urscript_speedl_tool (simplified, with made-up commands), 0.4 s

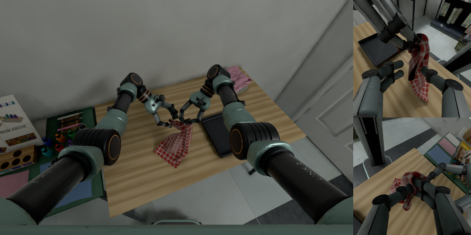R 36 604 407, -55 69 -46, -82 -37 43, 0, tips 0 -7 143, 12 7 145, -12 7 145. L -22 627 429, 68 66 -32, -42 0 -91, 34, tips 0 26 145, 12 -25 146, -12 -25 146. Base. Head 0 54. Camera 1671, 0 81 58, 100 0 0

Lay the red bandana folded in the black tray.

right: speedl(in_tool([0.000, 0.000, 0.000, 0.00, 0.00, 0.00]), a=5)
right: rq_move(255)
right: set_thumb([0.000, 0.000, 0.000])
right: set_index([0.000, 0.000, 0.000])
right: set_middle([0.000, 0.000, 0.000])
left: speedl(in_tool([0.000, 0.003, 0.023, 0.01, 0.03, 0.01]), a=5)
left: rq_move(186)
left: set_thumb([0.000, -0.001, 0.002])
left: set_index([0.000, -0.002, 0.004])
left: set_middle([0.000, 0.001, 0.002])
set_base([0.000, 0.000, 0.000])
set_head([0.00, 0.00])
